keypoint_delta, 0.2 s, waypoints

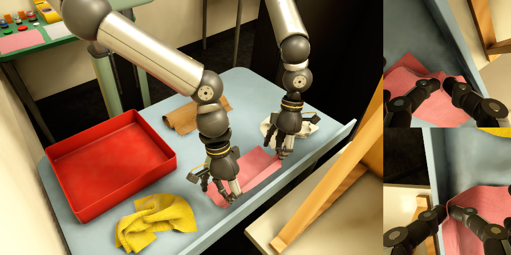R 87 627 367, 20 94 -28, -56 34 75, 0, tips 0 -9 144, 23 77 145, 0 8 146, -23 78 145. L 266 635 518, -8 92 -38, 5 -38 -92, 0, tips 0 4 145, 23 -77 145, 0 -11 149, -23 -78 145. Base. Camera 714, -1 70 71, 100 2 0

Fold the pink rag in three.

R500502500502499497497502504t500509496i500501500m500487494r500500500 L496500496506505510511504510t500490495i500500500m500521490r500500500 B500500500
